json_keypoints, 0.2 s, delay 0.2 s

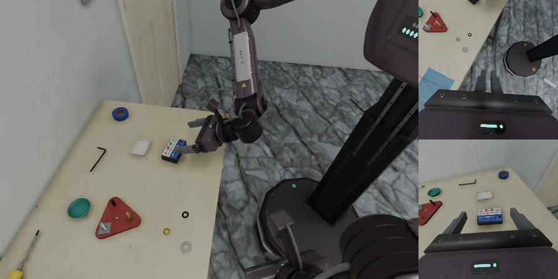R 499 -344 99, 49 -71 -50, -82 -57 0, 100. L 599 70 219, -19 -46 -87, -93 37 1, 11. Camera 759 113 698, -40 -51 -76, -80 60 1
{"right": {"points": [439.5, -259.3, 159.3, 548.0, -310.2, 99.0, 449.1, -378.7, 98.7]}, "left": {"points": [622.5, 125.2, 323.1, 585.3, 75.6, 219.2, 613.6, 64.4, 218.9]}}

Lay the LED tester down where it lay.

{"right": {"points": [436.7, -254.9, 168.0, 545.1, -306.1, 107.7, 446.1, -374.4, 107.7]}, "left": {"points": [622.3, 125.3, 323.1, 585.1, 75.7, 219.2, 613.5, 64.4, 218.9]}}
